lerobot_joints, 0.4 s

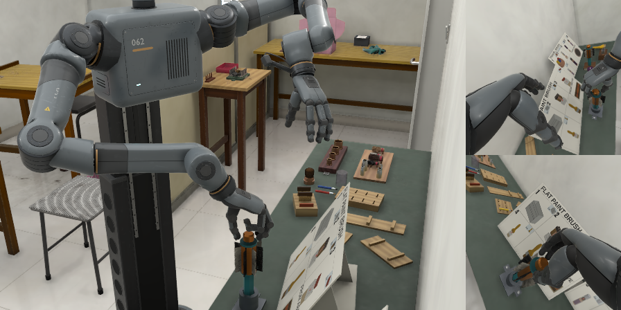R joints 38 44 -65 108 46 -47 10, 506 -8 224, 0 0 -100, 50 87 0, 36, tips 17 21 124, 26 73 125, 6 73 124, -13 40 67. L joints 61 100 -65 126 -99 42 -137, 472 192 434, -3 -16 -99, -98 18 0, 96, tips 17 13 122, 29 -106 123, 6 -107 125, -18 -107 121. Torso joints 869. Base. Camera 1329 -671 885, -73 55 -39, 61 80 -1
{"right_j1.pos": 37.6, "right_j2.pos": 43.7, "right_j3.pos": -64.8, "right_j4.pos": 107.9, "right_j5.pos": 46.0, "right_j6.pos": -46.9, "right_j7.pos": 9.7, "right_grip.pos": 37, "right_thumb_x.pos": 17.2, "right_thumb_y.pos": 20.7, "right_thumb_z.pos": 123.7, "right_index_x.pos": 25.9, "right_index_y.pos": 72.8, "right_index_z.pos": 124.7, "right_middle_x.pos": 5.6, "right_middle_y.pos": 72.7, "right_middle_z.pos": 124.5, "right_ring_x.pos": -13.1, "right_ring_y.pos": 40.1, "right_ring_z.pos": 66.6, "left_j1.pos": 61.1, "left_j2.pos": 100.4, "left_j3.pos": -64.6, "left_j4.pos": 126.5, "left_j5.pos": -98.9, "left_j6.pos": 42.5, "left_j7.pos": -136.9, "left_grip.pos": 100, "left_thumb_x.pos": 16.9, "left_thumb_y.pos": 12.6, "left_thumb_z.pos": 122.0, "left_index_x.pos": 29.1, "left_index_y.pos": -106.0, "left_index_z.pos": 123.5, "left_middle_x.pos": 5.6, "left_middle_y.pos": -106.9, "left_middle_z.pos": 124.6, "left_ring_x.pos": -18.0, "left_ring_y.pos": -107.0, "left_ring_z.pos": 121.0, "t1.pos": 868.7, "forward.pos": 0.0, "left.pos": 0.0, "turn_left.pos": 0.0}

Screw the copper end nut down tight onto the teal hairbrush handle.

{"right_j1.pos": 52.7, "right_j2.pos": 40.1, "right_j3.pos": -67.1, "right_j4.pos": 91.8, "right_j5.pos": 94.6, "right_j6.pos": -57.2, "right_j7.pos": -55.2, "right_grip.pos": 37, "right_thumb_x.pos": 17.2, "right_thumb_y.pos": 20.2, "right_thumb_z.pos": 123.7, "right_index_x.pos": 26.3, "right_index_y.pos": 72.8, "right_index_z.pos": 124.7, "right_middle_x.pos": 5.6, "right_middle_y.pos": 72.8, "right_middle_z.pos": 124.5, "right_ring_x.pos": -13.3, "right_ring_y.pos": 40.1, "right_ring_z.pos": 65.8, "left_j1.pos": 61.1, "left_j2.pos": 100.5, "left_j3.pos": -64.6, "left_j4.pos": 126.5, "left_j5.pos": -98.9, "left_j6.pos": 42.5, "left_j7.pos": -137.0, "left_grip.pos": 100, "left_thumb_x.pos": 16.8, "left_thumb_y.pos": 12.6, "left_thumb_z.pos": 122.0, "left_index_x.pos": 29.1, "left_index_y.pos": -105.9, "left_index_z.pos": 123.5, "left_middle_x.pos": 5.6, "left_middle_y.pos": -106.9, "left_middle_z.pos": 124.6, "left_ring_x.pos": -18.0, "left_ring_y.pos": -107.0, "left_ring_z.pos": 121.0, "t1.pos": 868.6, "forward.pos": 0.0, "left.pos": 0.0, "turn_left.pos": 0.0}
